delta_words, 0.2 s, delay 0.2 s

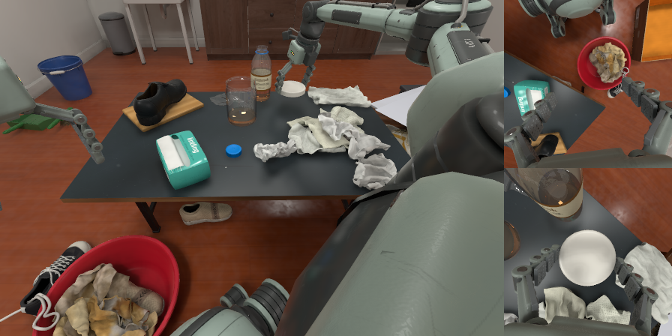R 141 356 770, -13 96 25, 88 0 47, 99. L -289 241 214, 0 100 0, -70 0 -72, 116. Camera 427, 0 71 71, 100 0 0

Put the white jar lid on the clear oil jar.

R left 19 up 74 near 21 cw 6 close 9 L right 0
